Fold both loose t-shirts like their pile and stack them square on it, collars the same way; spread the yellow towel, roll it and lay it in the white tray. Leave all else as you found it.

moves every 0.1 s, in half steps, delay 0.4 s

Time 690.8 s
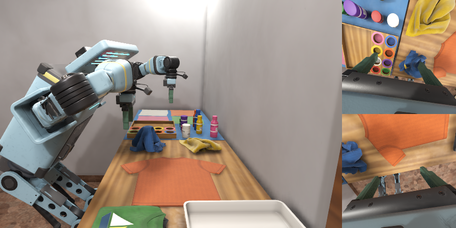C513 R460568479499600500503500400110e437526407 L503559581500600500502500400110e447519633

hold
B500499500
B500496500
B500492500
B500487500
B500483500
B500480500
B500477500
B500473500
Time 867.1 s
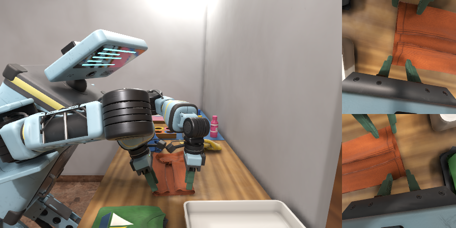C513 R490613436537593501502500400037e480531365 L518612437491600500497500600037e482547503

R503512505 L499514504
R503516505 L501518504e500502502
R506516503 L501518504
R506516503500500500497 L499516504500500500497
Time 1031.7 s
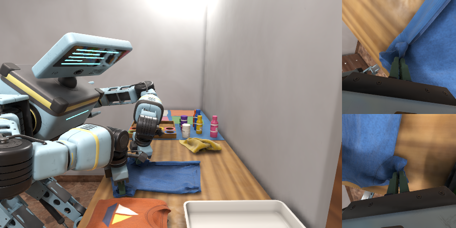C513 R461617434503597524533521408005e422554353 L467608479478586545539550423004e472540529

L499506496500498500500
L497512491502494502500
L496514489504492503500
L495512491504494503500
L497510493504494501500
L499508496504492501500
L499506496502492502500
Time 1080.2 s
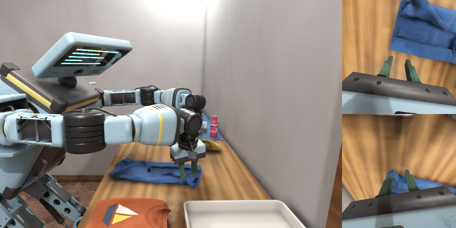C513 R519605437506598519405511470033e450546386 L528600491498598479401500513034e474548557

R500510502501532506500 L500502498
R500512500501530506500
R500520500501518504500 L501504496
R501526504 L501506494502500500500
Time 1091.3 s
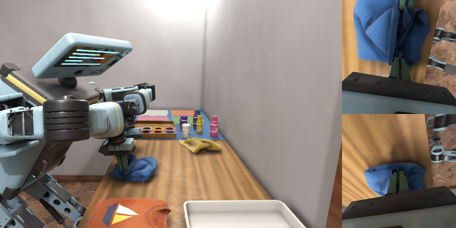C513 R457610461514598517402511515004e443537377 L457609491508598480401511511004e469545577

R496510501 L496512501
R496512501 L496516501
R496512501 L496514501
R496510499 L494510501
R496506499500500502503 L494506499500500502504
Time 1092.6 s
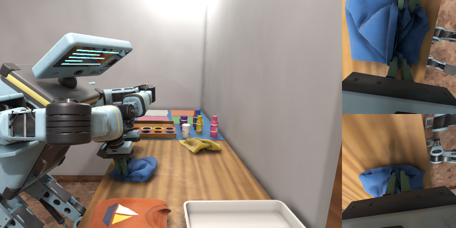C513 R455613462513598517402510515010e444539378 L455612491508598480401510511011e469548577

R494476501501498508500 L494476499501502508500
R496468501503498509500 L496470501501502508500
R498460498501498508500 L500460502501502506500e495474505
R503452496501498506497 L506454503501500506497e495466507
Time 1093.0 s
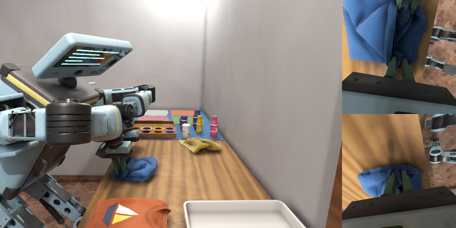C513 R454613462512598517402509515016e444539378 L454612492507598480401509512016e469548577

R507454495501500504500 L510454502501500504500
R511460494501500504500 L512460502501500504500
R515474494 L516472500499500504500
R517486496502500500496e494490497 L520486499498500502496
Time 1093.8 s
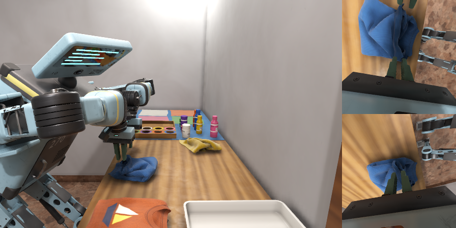C513 R456597461503598519401500514013e441533375 L456597492498598481401500513013e467539580

R537496498 L546496493
R541498498502500500492 L550498491498500500492
R545498499 L554498488e506502489
R545498499502500498500 L554500488498500500500e506500487
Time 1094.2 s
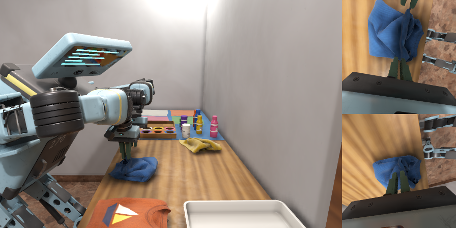C513 R461596460503598520401500514008e440533374 L462595491497598480401500513008e467540580

R529500498 L533500493
L510500498
hold
hold
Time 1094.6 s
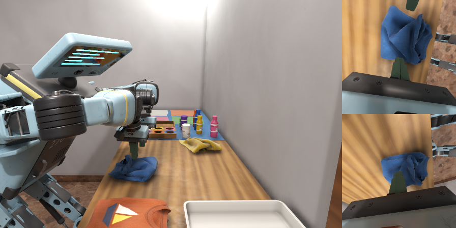C513 R470595459502598522401499514000e441534375 L473595489497598478401500513000e468541579

hold
R502500500
hold
hold
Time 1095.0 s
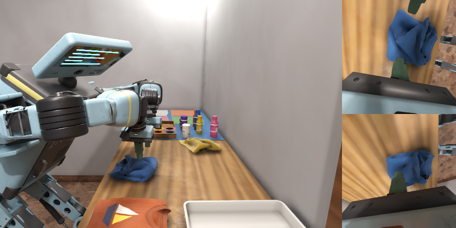C513 R473595459503597522401500514000e442535376 L477595488497597478401500513000e468541577

hold
R505510505504498503500 L505510491497500504500
R513518510508498503500 L511520479493502505500
R515524510510498503500 L514526476491502507500
R513524508512498504500 L512524477491502507500
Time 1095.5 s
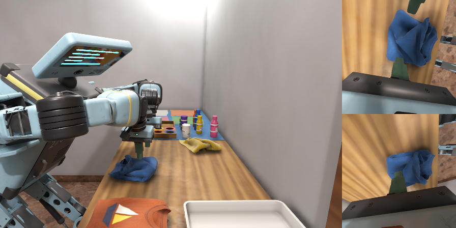C513 R474595459503597522401500514000e442535376 L477595488497597478401500513000e468541577

R511526506511498506500 L509524483491502507500
R509526505509498505500 L506526485491502507500
R507526505510498503500 L505528491493502507500
R504528503510498503500 L503528494493502507500
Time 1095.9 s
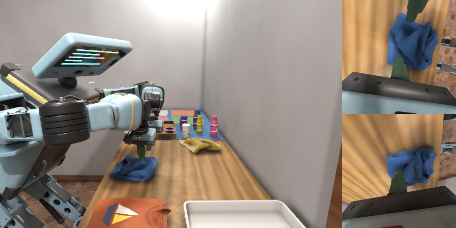C513 R475599461501596527401498513000e443538376 L479598485494596474401498514000e469545576

R502530500e500516498 L501530496
R500530500e500512498 L500530500
R500530500e502512502 L500532500e500510500
R500532500e500516498 L500530500
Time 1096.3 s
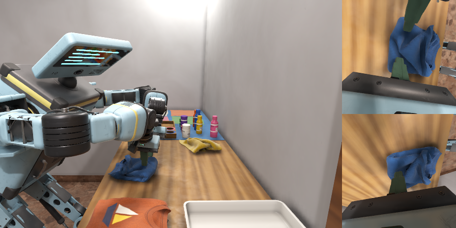C513 R477604462497594534401493511000e443544375 L481604481488594468402493516000e470551575

R502520500e502508502 L500518500
hold
L500500500
hold
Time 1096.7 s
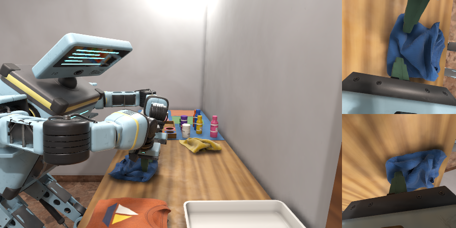C513 R478611462496593536401492510000e444548375 L481610481486593466402492516000e470555575

hold
R500506500 L500504500
R500512500 L500510500
R500514500 L500514500
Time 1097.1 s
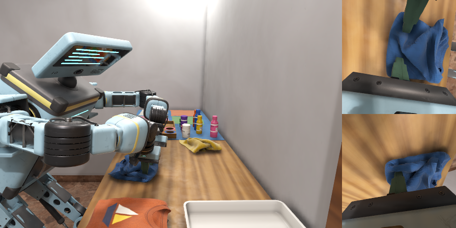C513 R478613462496593536401492510000e444549375 L481613481487593466402492516000e470555575

R500512500 L500512500
R500508500 L500508500
hold
R500504500
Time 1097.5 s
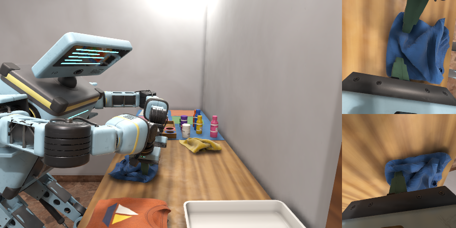C513 R478615462496593536401492510000e444550375 L481614481487593466402492516000e470556575

hold
R498504500502500500510 L500504500500500500510
R496502501 L496504501
R492502501500500500516 L491504503500500500510
R492504501 L491504503
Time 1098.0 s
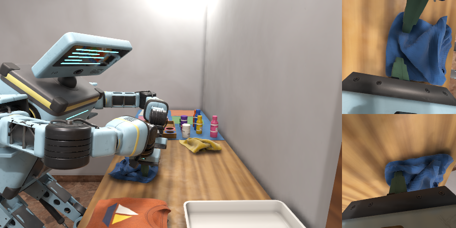C513 R478616462496593536401492510000e444551375 L481615481487593466402492516000e470557575

R492504501500502500509 L491504503500500500510
R490502500 L490504502
R490502500500500502509 L490504502500498502509
R490504500 L490504502
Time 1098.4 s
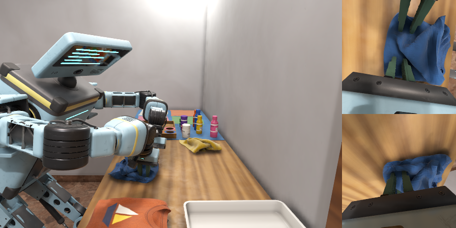C513 R476616462497593537401492510017e444551375 L480615481487593466402492517017e470557575

R490502500500500500509 L490504502500500500509
R488502502 L488504500
R490502500500500500509 L490504500502500500509
R490504500 L490504502
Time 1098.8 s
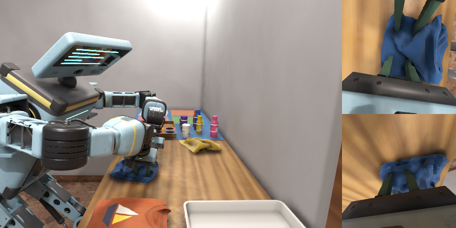C513 R474616463496593537401492510034e443550374 L477614482487593465402492516035e469557576

R490502500498500502509 L490504502500500502509
R490502500 L490504502500500502500
R490502500500500502508 L490504502500500500509
R490502500 L488504502
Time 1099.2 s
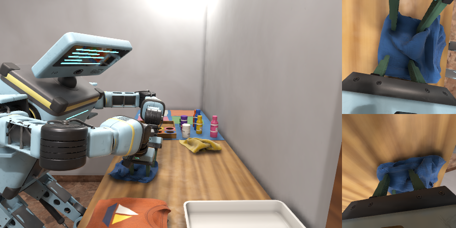C513 R472615463497593537401493510052e443550373 L475614482487593466402493516052e469557577

R490502500500500500509 L490502500502500502509
R490502502 L490502502
R490502500500500500509 L490504502500500500509
R488502500 L490504502
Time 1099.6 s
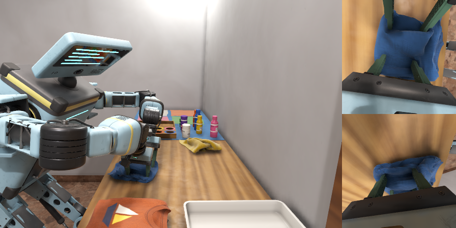C513 R470615463496593537401492510069e442550373 L473614482488593465402493517069e469557578

R490502500500502502509 L490502500500498502509
R490502500 L488502500e500494500
R490502500500500502509 L490502502502500502509
R490502500 L490502502
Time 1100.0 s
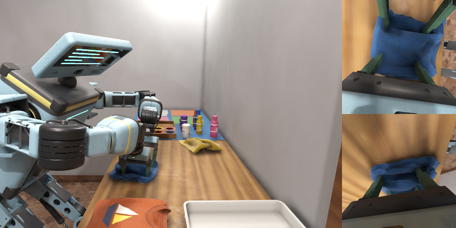C513 R468615463497593537401493510086e442550373 L471614482488593466402493517086e469557578

R490502500 L491502503
L494504501
hold
hold
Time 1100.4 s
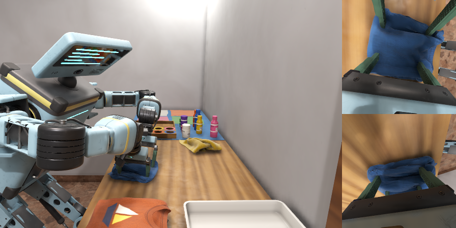C513 R466615464497593537401492510104e442550372 L469614483487593466402493516104e469555579

L498502502
hold
hold
hold
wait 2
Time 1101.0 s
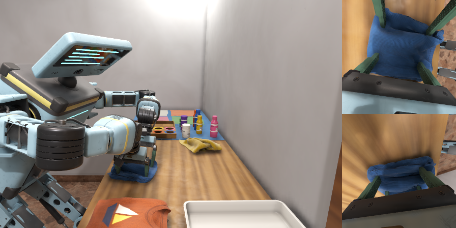C513 R465615464497593537401492510104e441550372 L468614483487593466402493517104e468555579

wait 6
R498484498e500484502 L497486504
R497468495 L499468506
R497460495 L499460508
R497462493 L501460506
R499468494 L501468504
R501474494500500500491 L501474504500500500491
R505480493497498506500 L508480503503502505500
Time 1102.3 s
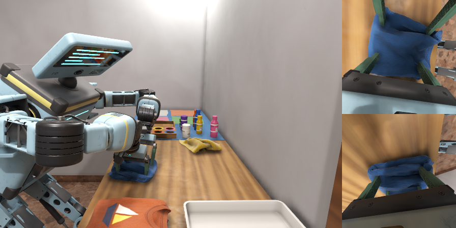C513 R465612463496593537401492510104e441547371 L468611484487593466402492516104e468554580

R511482494496496514491 L514482504506504511489
R521484493496494516500 L522484501508504515500e507486483
R529486492498494516491 L528486502508504515492e510492475
R538486492496496516500e518498527 L536488501508504513500e510496473
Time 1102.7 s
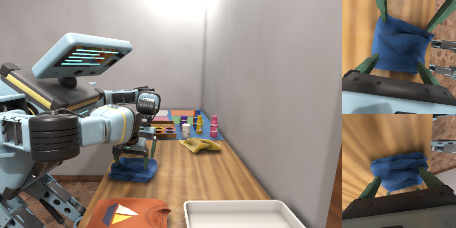C513 R464604462496593537401492511095e439544370 L468603485487593466402492516097e468551581

R542488492495496517491 L540488502508506513491
R545488495496496516500 L544488501508506513500
R544496493496496516491 L544496503510504516491
R542492492496494516500 L542496502510504514500
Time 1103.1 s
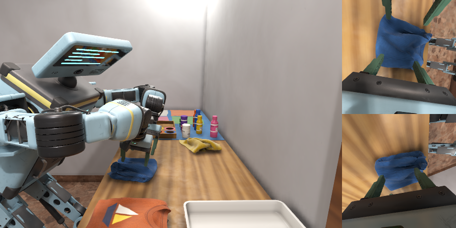C513 R469601460485593534402482507077e442543373 L472600485477593472403482519078e469549577

R539496494496494516496 L538498502508504513496
R535500495498496516500 L536502501508504515500
R533504495499496518495 L535504499505504517495
R533508493499496518500 L533508497505504517500
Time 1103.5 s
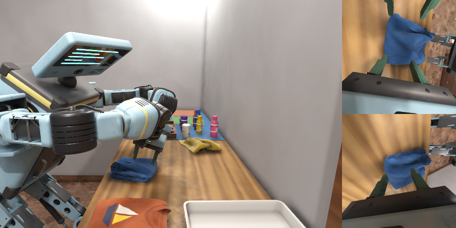C513 R478599459473592530405470505059e447544380 L482598486466591479407470521060e472549570

R533510495497496518496 L533510497506504515496
R531514497497496518500 L531514499508504515500
R531518497499496518495 L531518497507504517495
R531520497500498516500 L531520495505504517500
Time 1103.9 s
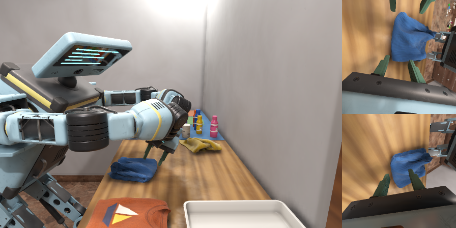C513 R486599457460588527409458502050e452546390 L490598486454588485412458522051e474551560

R529520496500498516500 L527520496506502515500
R518512499498498510500 L516514498505502509500
hold
R500500498 L500500500500500500500
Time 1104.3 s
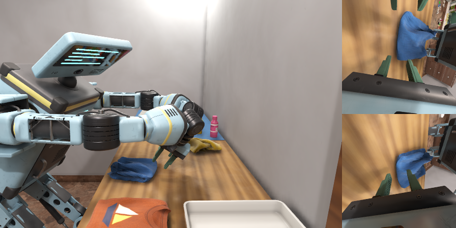C513 R493601456448582524416446500041e456551403 L497600485443582491419446522042e475554547

R500500498500500500500
hold
hold
R485488504499494492495
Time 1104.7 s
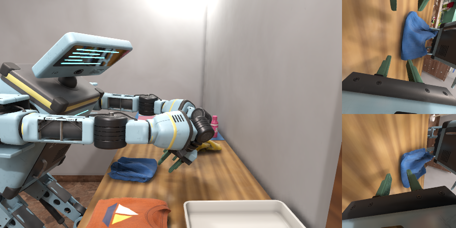C513 R497604456441577523420439499041e458554415 L500603485437577494424439522042e474556536

R471478508498486486490
R467472507498484484500
R466474511498484484494
R468476511498486484500e488462462
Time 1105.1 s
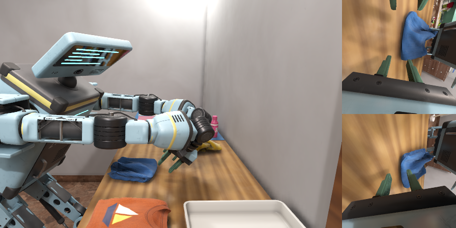C513 R497604456441577523420439499041e458554415 L500603485437577493424439522042e474557536

R468478511498486484495e492466472
R468480509498484484500
R470482512498484484495
R470486514498484484500
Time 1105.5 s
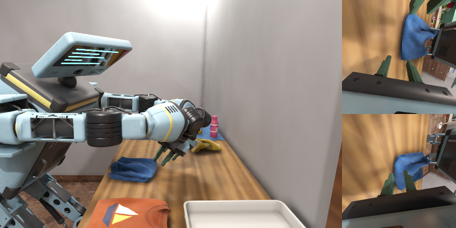C513 R490599458448584516415449491025e456548404 L500603485437577493424439522042e474557536

R470490514498484484494
R472492514498486484500
R472494514498484486500
R471498516500480488500
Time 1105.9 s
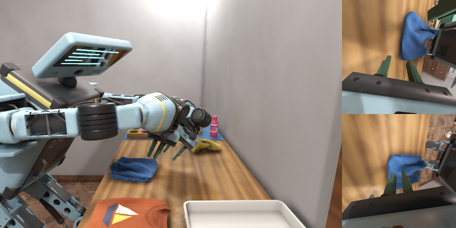C513 R484595460458590510410460481015e454542398 L500603485437577493424439522042e474557536

R469500518502478490500
R467502519500476490500
R466504523499474492503
R468504525501474492503e502488514
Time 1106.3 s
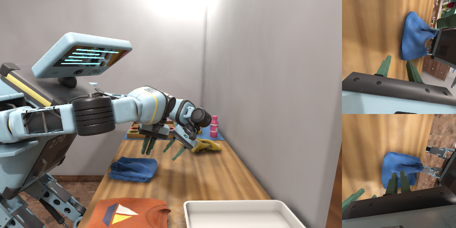C513 R477593463468595504409471471009e453538396 L500603485437577493424439522042e474557536

R467504527501476492495
R468506525500476490500
R468508525499474492494
R470506524499474492500
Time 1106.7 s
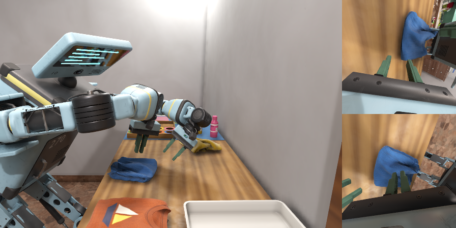C513 R470593468475597499414478454012e453536397 L500603485437577493424439522042e474557536

R474506522501476492495
R477508521502476490500
R481510517502474490500
R486510512499474492500
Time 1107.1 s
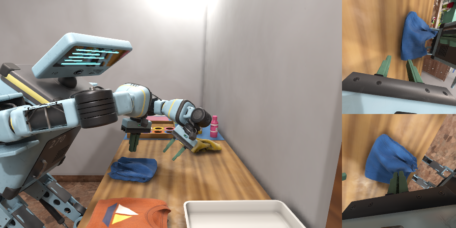C513 R463594473482598495423483439003e453534401 L500603485437577493424439522042e474557536

R491510507499478492500
R493514503501486494500
R498520502
R500528500
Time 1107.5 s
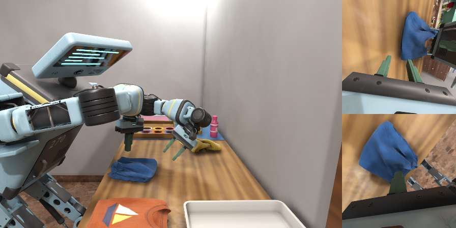C513 R458596478491599494435489425000e454534405 L500603485437577493424439522042e474557536

R500534500
R498538500e504514503
R498544500
R500546500
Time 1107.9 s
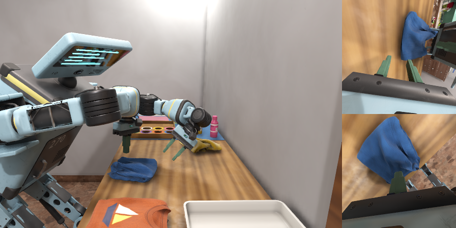C513 R456599479496600493443492418000e454535406 L500603485437577493424440522042e474557536

R500544500
R500528500
hold
hold
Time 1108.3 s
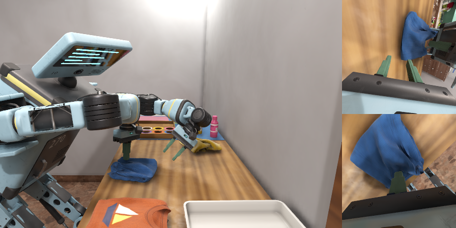C513 R456607479495600493443492418000e455539406 L500603485437577493423440522042e474557536

hold
hold
hold
R500506500
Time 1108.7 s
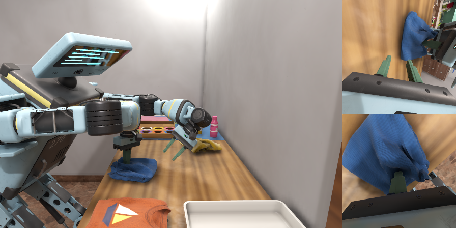C513 R456614479495600493443492418000e456542407 L500603485437577493424439522042e474557536

R500512500
R500514500
R500514500
hold
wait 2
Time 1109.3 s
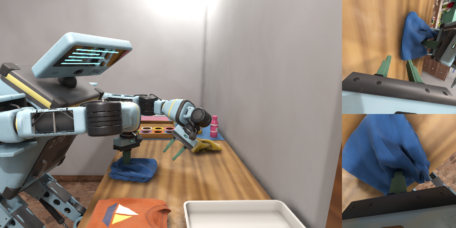C513 R456615479495600493443492418000e456543407 L500603485437577493424439522042e474557536

hold
hold
hold
R500504500
R502506500
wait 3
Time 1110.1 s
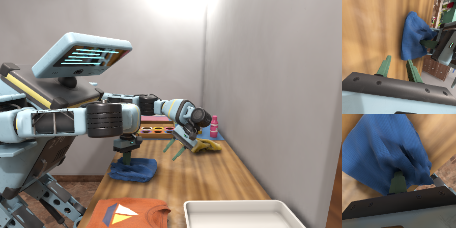C513 R456616479495600493443492418000e456544407 L500603485437577493424439522042e474557536

R496502497500500500510
R495502493500500500516
R495502491
R495502491500500502511
R495502493
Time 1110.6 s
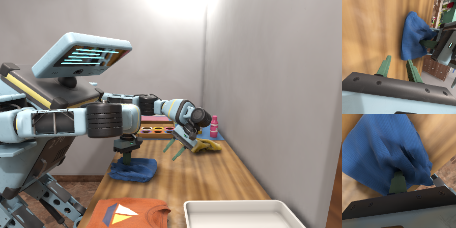C513 R456617479495600493443492418000e456544407 L500603485437577493424439522042e474557536

R495502493500500500508
R495502491
R495504491500500500508
R495504491
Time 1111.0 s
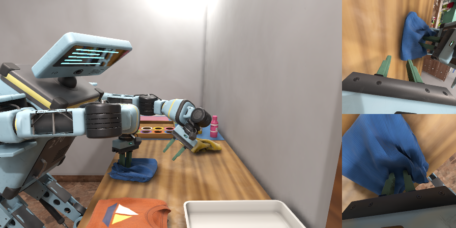C513 R455616477495600493443492418023e456544406 L500603485437577493424440522042e474557536

R495502491498500500509
R493502491
R493504491500500502508
R496504489
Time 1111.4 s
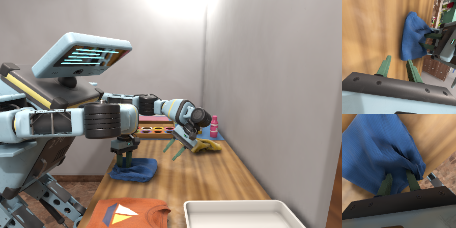C513 R454616476495600493443492418038e456544404 L500603485437577493424440522042e474557536

R495502491500500500508
R493502491
R495504491500500502508
R495504491
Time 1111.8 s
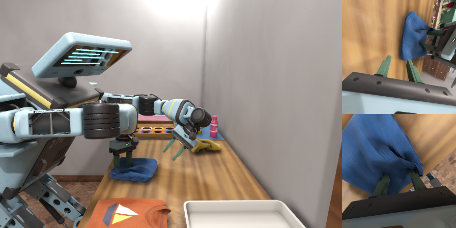C513 R452616474495600493443492418054e455543403 L500603485437577493424440522042e474557536

R495502491498502500508
R493502491
R495502491500500502508
R495502491
